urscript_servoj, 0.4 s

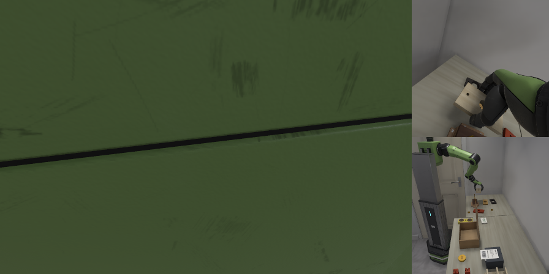R joints -62 75 126 -74 136, 215 -457 166, 4 -3 -100, 35 -94 4, 55, tips 15 10 124, 21 79 126, 4 79 126, -12 79 121. Torso joints 930. Base. Camera 56 116 686, -12 -77 -62, -99 16 -2
servoj([-1.0777, 1.3116, 2.2046, -1.2854, 2.3743])
rq_move(110)
set_thumb([0.015, 0.010, 0.124])
set_index([0.021, 0.079, 0.126])
set_middle([0.004, 0.079, 0.126])
set_ring([-0.012, 0.079, 0.121])
set_torso([0.930])
set_base([0.000, 0.000, 0.0000])

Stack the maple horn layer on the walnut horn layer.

servoj([-1.0643, 1.3002, 2.2028, -1.2872, 2.3570])
rq_move(149)
set_thumb([0.014, 0.032, 0.121])
set_index([0.021, 0.068, 0.124])
set_middle([0.004, 0.072, 0.124])
set_ring([-0.012, 0.076, 0.122])
set_base([-0.098, -0.005, 0.0957])
